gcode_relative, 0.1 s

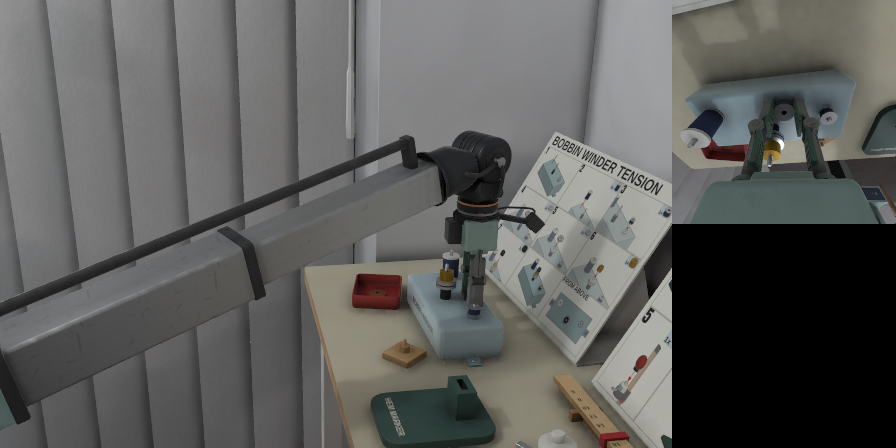R 888 559 70, 0 0 -100, 10 -100 0, 25. Base. Camera 694 -557 576, -2 94 -33, 100 2 0

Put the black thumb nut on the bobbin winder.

G91 G1 X0.0 Y0.0 Z5.6 A0.0 B0.0 C0.0 S0.5
